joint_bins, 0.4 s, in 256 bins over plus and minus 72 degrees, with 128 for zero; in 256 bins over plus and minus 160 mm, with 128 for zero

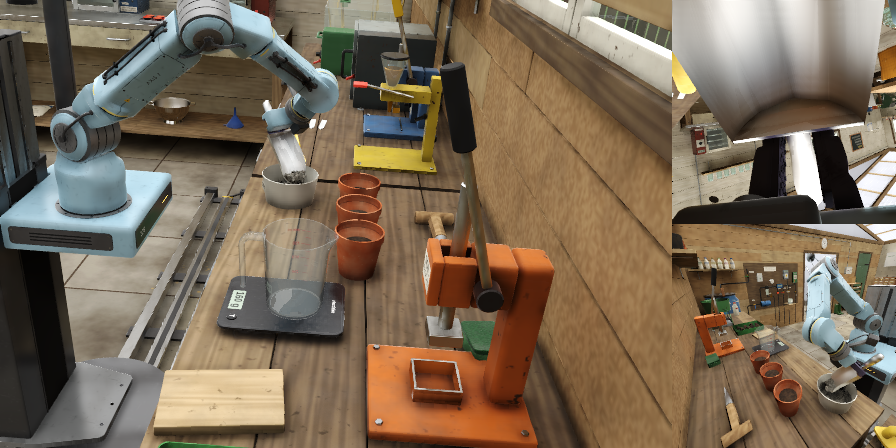R joints 24 45 52 102 -11 77 42, 463 192 165, -51 52 -68, -71 -70 0, 17. Torso joints 540. Camera 628 -1308 668, 0 89 -45, 100 4 7

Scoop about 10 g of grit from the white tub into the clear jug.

129 130 129 126 128 132 126 0 128
